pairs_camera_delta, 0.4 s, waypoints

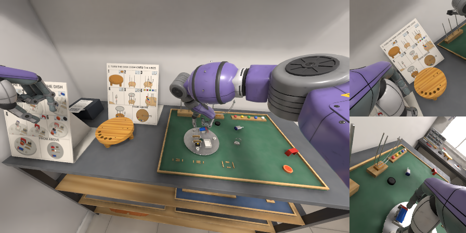R 124 43 536, -3 78 62, 100 6 -3, 27, tips 15 17 125, 15 76 125, 7 44 74, -10 40 66. L -332 -11 294, 0 77 63, -15 63 -77, 16, tips 15 -25 124, 15 -69 126, 7 -44 74, -10 -40 66. Base. Head 0 39. Camera 427, 0 -78 -63

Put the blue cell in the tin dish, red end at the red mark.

R: position x=-5 y=+0 z=+0 rotation rx=+0.8 ry=-0.5 rz=+0.4 grip=-1 thumb thumb_x=+0 thumb_y=+1 thumb_z=+0 index index_x=+1 index_y=-1 index_z=+0 middle middle_x=+0 middle_y=+0 middle_z=+0 ring ring_x=+0 ring_y=+0 ring_z=+0 | L: position x=+0 y=+0 z=+0 thumb thumb_x=+0 thumb_y=+0 thumb_z=+0 index index_x=+0 index_y=+0 index_z=+0 middle middle_x=+0 middle_y=+0 middle_z=+0 ring ring_x=+0 ring_y=+0 ring_z=+0 | base forward=+0 left=+0 turn_left=+0.0 | head pan=+0.1 tilt=+0.0
